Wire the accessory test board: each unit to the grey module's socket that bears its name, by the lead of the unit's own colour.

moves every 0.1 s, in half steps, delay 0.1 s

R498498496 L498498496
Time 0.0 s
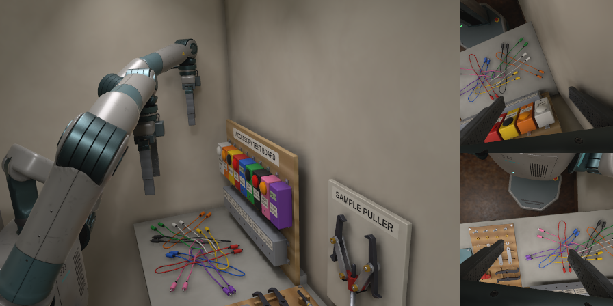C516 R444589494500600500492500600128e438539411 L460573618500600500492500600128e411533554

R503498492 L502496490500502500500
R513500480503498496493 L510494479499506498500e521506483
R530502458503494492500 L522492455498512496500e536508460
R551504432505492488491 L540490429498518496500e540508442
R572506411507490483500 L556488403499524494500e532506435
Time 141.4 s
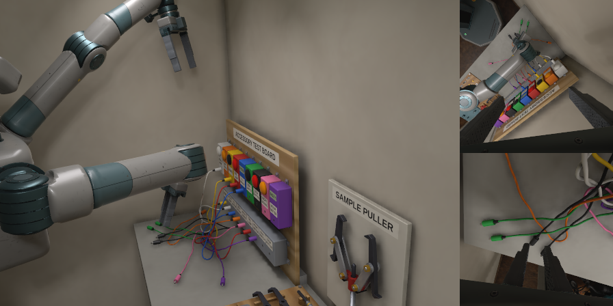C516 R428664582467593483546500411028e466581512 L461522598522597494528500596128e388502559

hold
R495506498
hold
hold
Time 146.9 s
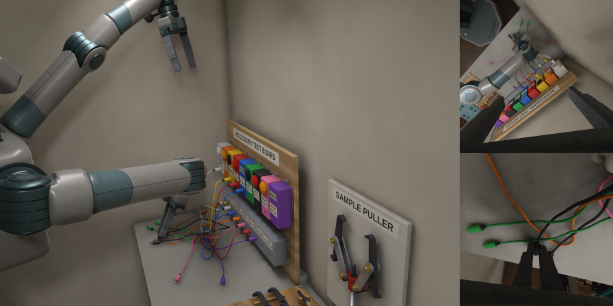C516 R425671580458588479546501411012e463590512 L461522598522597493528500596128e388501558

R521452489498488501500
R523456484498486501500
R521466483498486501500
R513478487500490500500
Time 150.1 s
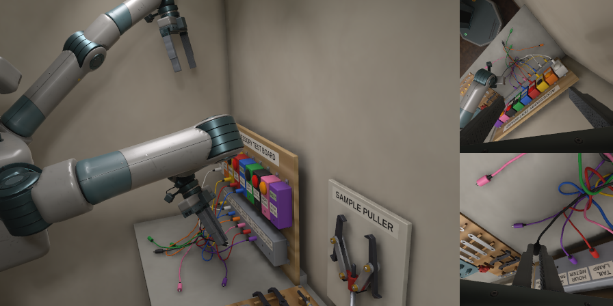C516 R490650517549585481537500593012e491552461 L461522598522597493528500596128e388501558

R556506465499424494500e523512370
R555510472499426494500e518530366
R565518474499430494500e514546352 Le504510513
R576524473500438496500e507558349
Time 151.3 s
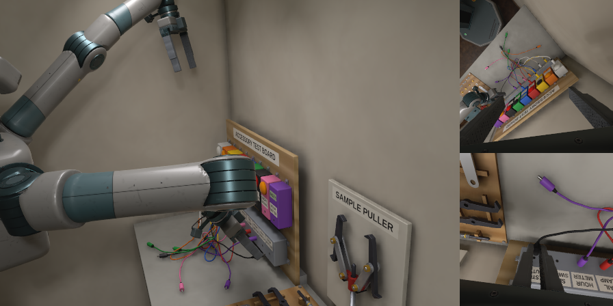C516 R512656509554582518468500595012e495563422 L461522598522597493528500596128e388501558

R504498500
R510498502
R516498505
R519498506
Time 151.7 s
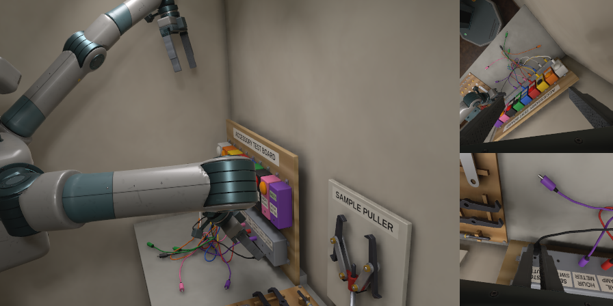C516 R514656508554582518469500595012e495563422 L461522598522597494528500596128e388501558

R520498508
R519498506
R521498507
R526496507
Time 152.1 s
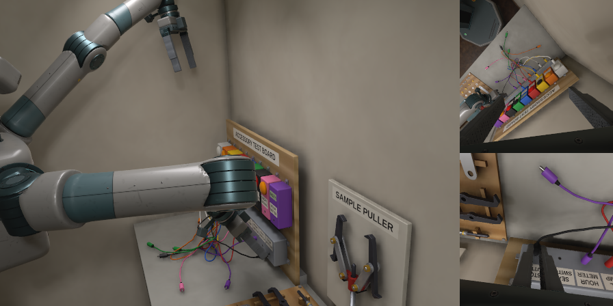C516 R516656509553583518469500595012e495563422 L461522598522597494528500596128e388501558

R524498508
R521498505
R511498504
R497498499
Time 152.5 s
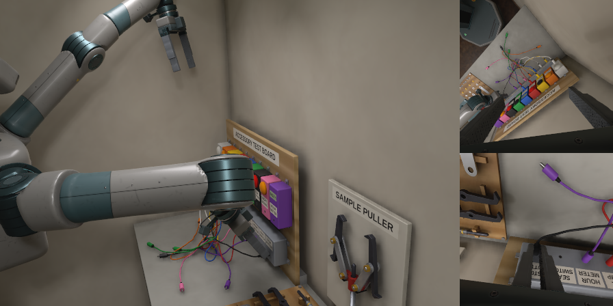C516 R518656510552583518468500595012e495563423 L461522598522597494528500596128e388502559

R495498498
hold
hold
hold
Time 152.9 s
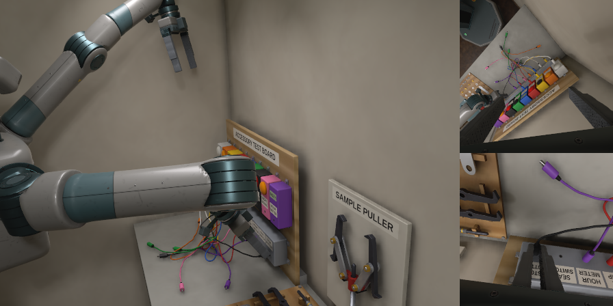C516 R518656510553583518469500595012e495563422 L462522598522597493528500596128e388501559

hold
hold
hold
R496498497500498500510
R496498497500498500507
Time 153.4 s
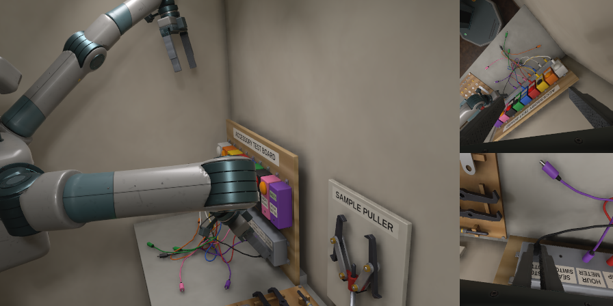C516 R518656510554582518469500595014e495564422 L462522598522597494528500596128e388501558

R495496498
R488486499
R480476496
R468466494500498500500
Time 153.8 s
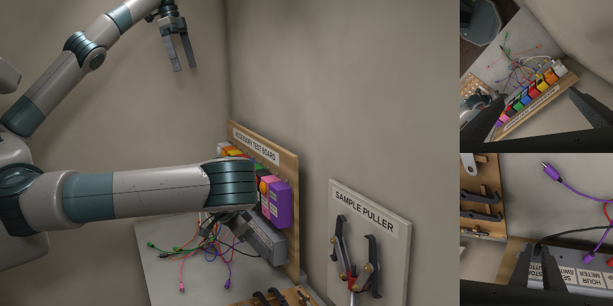C516 R517655509553583518468500595019e495563421 L461522598522597494528500596128e388501558

R455458495499494498500
R433452509499478498503
R412450526499460498500e495470489
R393456545500444500500e495470498
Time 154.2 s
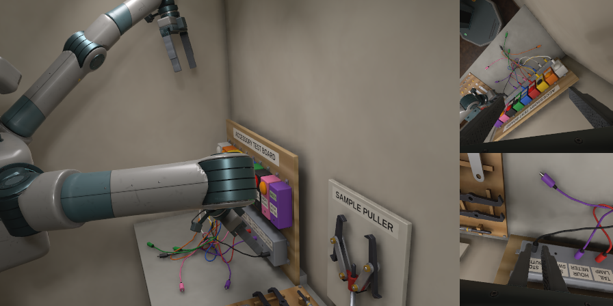C516 R511650509553582520464500593022e494561420 L461522598522597494528500596128e388501558

R380468560500432500500e496474506
R374486574498426501500e502484526
R373502581499424503500e504492543
R373516586497424504500
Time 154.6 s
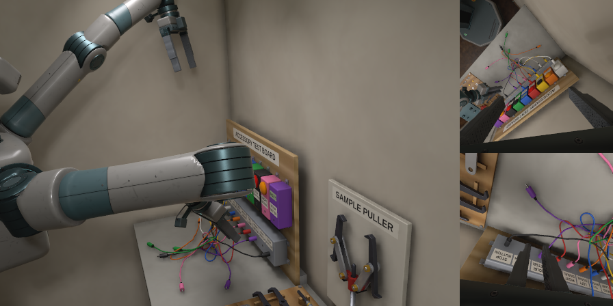C516 R490644519541582540430501571022e494556422 L461522598522597494528500596128e388501559

R374526587497426504503
R374532587498426501500
R373534586500426500500e504506589
R372534584502428499500e501510596
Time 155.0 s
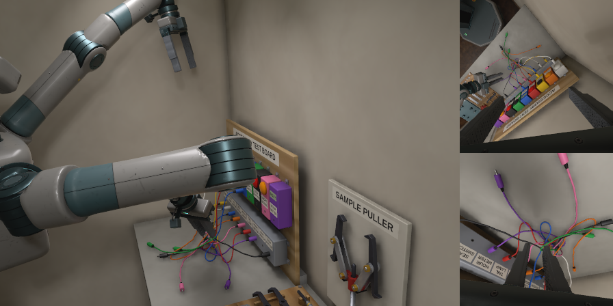C516 R469648534520583551406501535025e495556435 L461522598522597494528500596128e388501558

R371532582503428501500e499526592
R369532579505428502500e496530591
R371530578505428502500e491522598
R374530574505426502500e482496612
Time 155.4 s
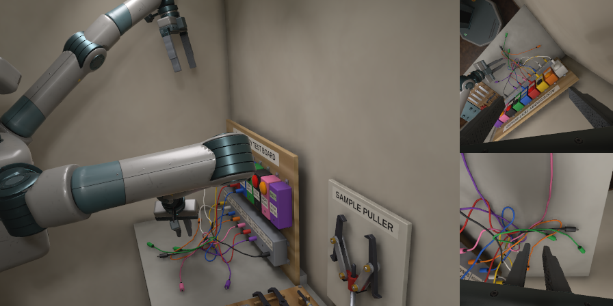C516 R451654546500583556400500499025e495559447 L461522598522597494528500596128e388501559

R376530570505426502500e466472633
R382536563505430502500e457466638
R392540556505438502500e450472637
R418542541504458503500e458492608
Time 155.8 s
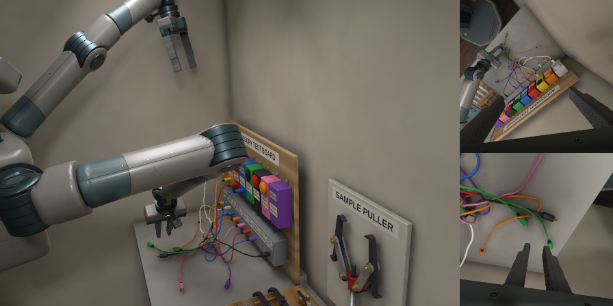C516 R428660559473581552411500454025e488556473 L461522598522597494528500596128e388501558

R447536529503476501500e471508572
R473522513e484512539
R488510504500496500500e493508517
R496502500e496500509
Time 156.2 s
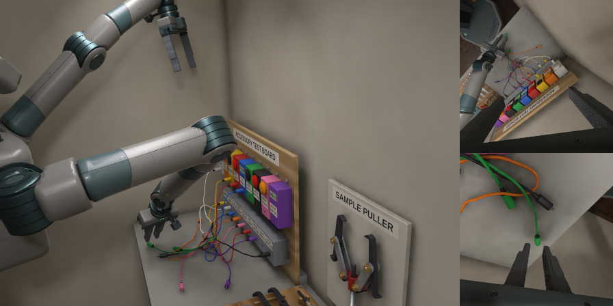C516 R419666564465580549419500441025e485557482 L461522598522597493528500596128e388501558

hold
hold
hold
R496508502
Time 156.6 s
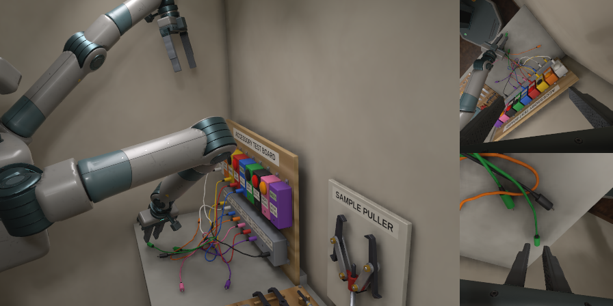C516 R419666564464580548420500441025e485557482 L461522598522597493528500596128e388501559

R495516507
R494526510
R492530511
R493530508
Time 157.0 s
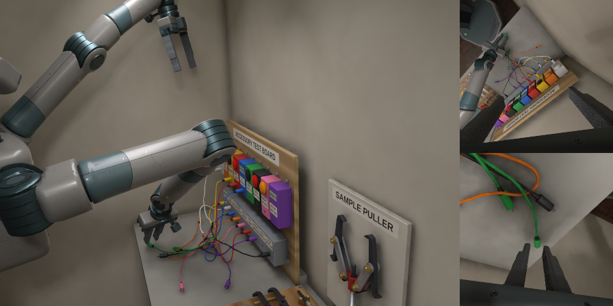C516 R419669565464580548420500441025e485561484 L461522598522597494528500596128e388501559

R494526505
hold
R496508500
hold
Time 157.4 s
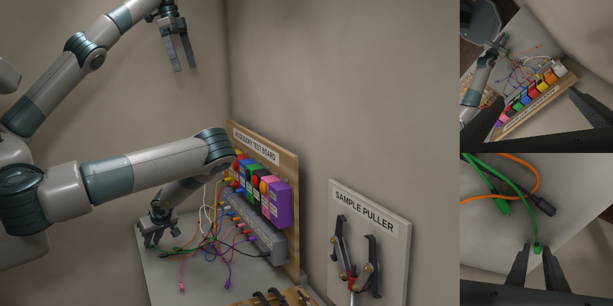C516 R418673566464580548420500441025e485565485 L461522598522597493528500596128e388501559

hold
hold
R497498499500498500475
hold
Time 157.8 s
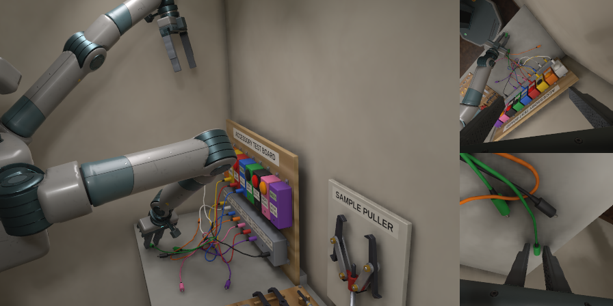C516 R418673566464580548420500441024e485565485 L461522598522597493528500596128e388501559

hold
hold
hold
hold
R500486496502502499500
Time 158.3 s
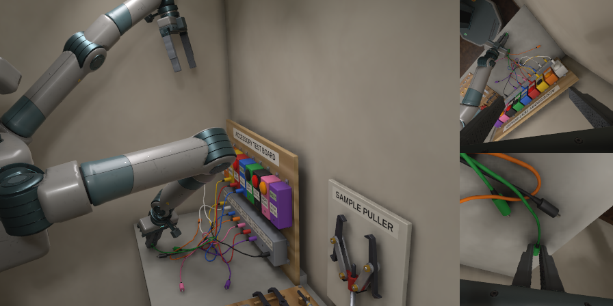C516 R418673567464580548420500440012e484565485 L461522598522597493528500596128e388501559

R504470491
R512448483502504499500
R521432474500508500500
R535422467498516501500
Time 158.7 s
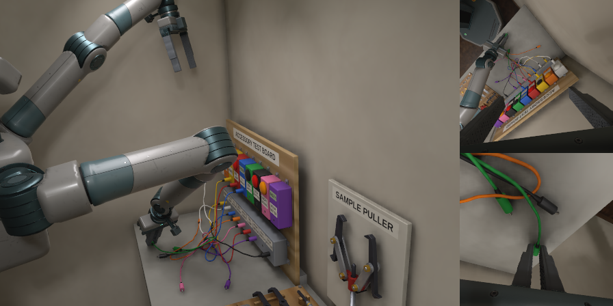C516 R419668565465580549419501441012e486560480 L461522598522597493528500596128e388501559

R550420462498528501500
R573424457500544500500
R594430455500558500500
R611436458500566500500e531510382
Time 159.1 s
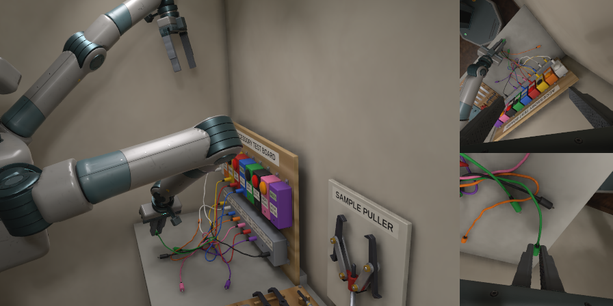C516 R429655559474580554410500457012e491556464 L461522598522597493528500596128e388501559

R619442461500570500500e522506395
R622450462500572500500e515506410
R623456459500574500500e510506421
R625460455500574500500e507504429
